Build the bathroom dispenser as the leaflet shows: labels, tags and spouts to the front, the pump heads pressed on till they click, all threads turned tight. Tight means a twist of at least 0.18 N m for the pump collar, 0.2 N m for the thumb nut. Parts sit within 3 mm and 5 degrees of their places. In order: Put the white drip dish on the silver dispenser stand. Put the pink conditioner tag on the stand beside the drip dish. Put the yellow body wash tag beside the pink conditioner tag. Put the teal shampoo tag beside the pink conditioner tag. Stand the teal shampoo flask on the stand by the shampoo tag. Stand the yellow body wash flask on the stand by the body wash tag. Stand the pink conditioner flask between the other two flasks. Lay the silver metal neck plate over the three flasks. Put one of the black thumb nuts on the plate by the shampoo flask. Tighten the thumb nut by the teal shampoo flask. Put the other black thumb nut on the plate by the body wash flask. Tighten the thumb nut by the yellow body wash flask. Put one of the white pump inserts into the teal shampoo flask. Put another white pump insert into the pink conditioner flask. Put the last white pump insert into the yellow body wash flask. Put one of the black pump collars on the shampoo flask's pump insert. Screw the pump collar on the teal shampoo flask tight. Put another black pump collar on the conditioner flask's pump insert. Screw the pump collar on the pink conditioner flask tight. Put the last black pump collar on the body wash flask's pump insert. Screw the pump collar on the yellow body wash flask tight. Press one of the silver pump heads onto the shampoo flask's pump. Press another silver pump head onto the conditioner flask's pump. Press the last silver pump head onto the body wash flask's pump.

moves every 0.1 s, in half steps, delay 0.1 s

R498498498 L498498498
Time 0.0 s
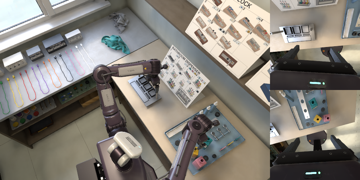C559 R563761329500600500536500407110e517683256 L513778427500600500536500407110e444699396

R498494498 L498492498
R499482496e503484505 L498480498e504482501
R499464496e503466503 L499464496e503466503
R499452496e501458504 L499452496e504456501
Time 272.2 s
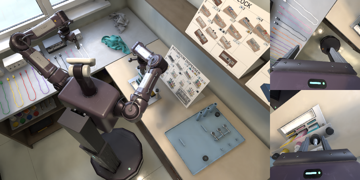C559 R496813482501600499466501594042e517709418 L369753501500600500590500456110e338674432

R500498498500394502500e493498503
R500500498502396500500e495502503
R503500497502396500500e497504503
R503498497500396500500e497506503
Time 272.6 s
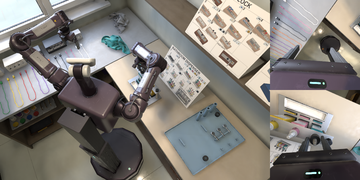C559 R496813482500600500408500539042e517709417 L369753501500600500590500456110e338674432

R501498496500396500500e495504503
R499500496500396500500e497508503
R500498498500396500500e497506503
R502498498500396500500e495502503
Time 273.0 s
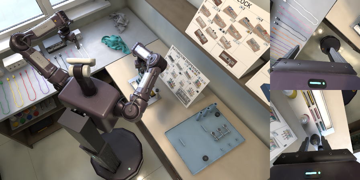C559 R496813482500600500408500461042e517709418 L369753501500600500590500456110e338674432

R501500496500394500500e498504502
R499500496500394500500
R501498496500396502500e495500503
R500496498500396500500e500508502
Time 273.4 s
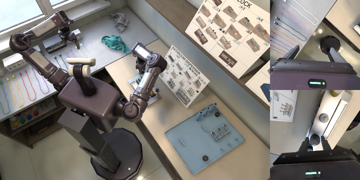C559 R496813482501600500466500406042e517708417 L369753501500600500590500456110e338674432

R501500496500396500500
R501500496500402500500
R500496498500440500500
R501498496500480500500
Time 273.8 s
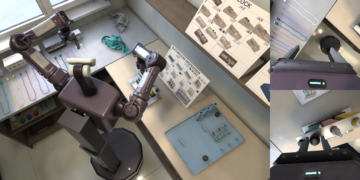C559 R496813482500600500538500407042e515706418 L369753501500600500590500456110e338674432

hold
R503498497500502500460
R503498497500502500460
R500498498500500500460
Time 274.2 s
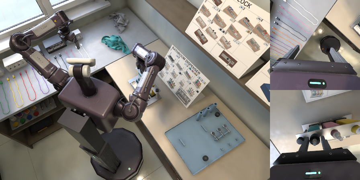C559 R496813482500600500541500409042e515706418 L369753501500600500590500456110e338674432

hold
hold
R501500496500500500490
R501500496500500500490
